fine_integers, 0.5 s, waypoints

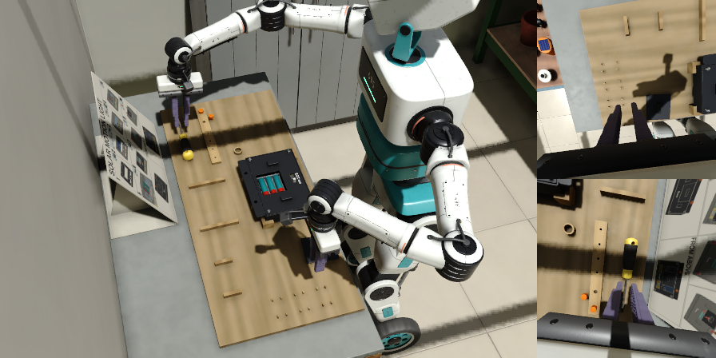R 639 -258 931, 8 6 -99, 100 5 8, 19. L 368 353 984, 0 0 -100, 7 -100 0, 23. Base. Camera 665 1165 2312, -13 -63 -76, -98 20 0
63946,-25793,93104,21555,22649,1569,1907,36806,35344,98443,31377,1176,6,2302,0,0,0

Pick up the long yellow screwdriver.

64100,-25830,92267,21443,22648,1580,1907,36776,35359,98458,31340,1166,55,2302,-23,1,-5
